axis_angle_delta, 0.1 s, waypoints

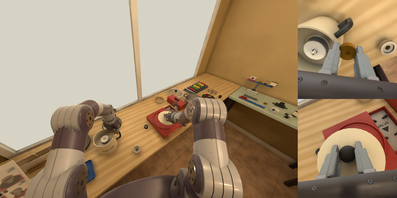R 511 -280 214, 76 9 -64, 11 -99 -1, 31. L 481 129 171, 0 -1 -100, -40 -92 1, 30. Base. Camera 26 -20 812, 75 -17 -63, -22 -98 0

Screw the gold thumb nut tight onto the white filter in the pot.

right position: 0.0 0.0 0.1; rotation: 0.14 -0.99 -0.06 0.3; gripper: 0.0
left position: -0.8 5.3 0.0; rotation: 0.08 0.06 0.99 8.0; gripper: 0.0
base: 0.0 0.0 0.0
